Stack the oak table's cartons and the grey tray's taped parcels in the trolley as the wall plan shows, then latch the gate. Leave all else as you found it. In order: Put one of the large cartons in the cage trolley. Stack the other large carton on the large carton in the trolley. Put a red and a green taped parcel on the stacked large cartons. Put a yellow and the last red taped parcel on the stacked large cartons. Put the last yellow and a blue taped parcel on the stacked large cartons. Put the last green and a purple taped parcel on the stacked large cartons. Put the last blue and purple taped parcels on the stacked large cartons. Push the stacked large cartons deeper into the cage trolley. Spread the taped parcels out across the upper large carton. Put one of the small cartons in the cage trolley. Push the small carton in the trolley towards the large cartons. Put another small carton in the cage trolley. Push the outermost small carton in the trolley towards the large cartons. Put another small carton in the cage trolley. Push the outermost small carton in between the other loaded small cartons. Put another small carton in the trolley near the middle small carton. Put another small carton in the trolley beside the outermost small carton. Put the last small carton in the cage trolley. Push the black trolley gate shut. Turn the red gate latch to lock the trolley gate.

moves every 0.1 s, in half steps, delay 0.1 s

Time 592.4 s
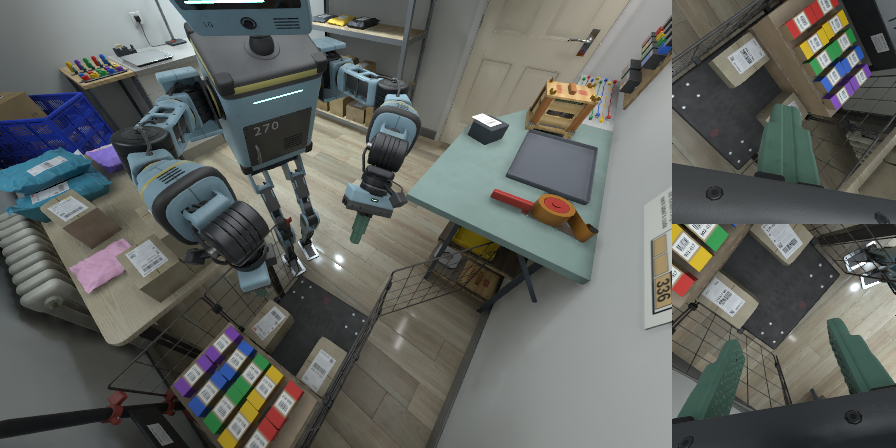C551 R451622309487598516468481593066e401571353 L507620329468582453408462496000e539580430

B469468442
B468466438
B467465437
B466464435
B465465435
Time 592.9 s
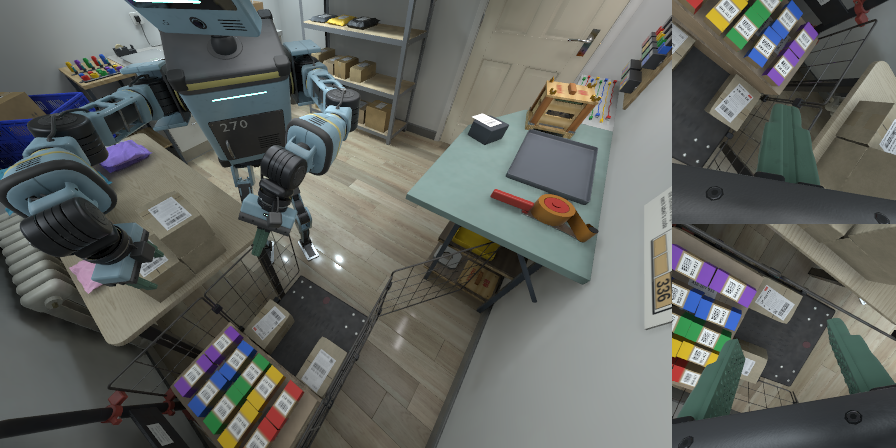C551 R388622316491598518490481598066e349571370 L446620323458582462409462517000e501580414

B465465434
B465464434
B465464434
B466464435
B467466438
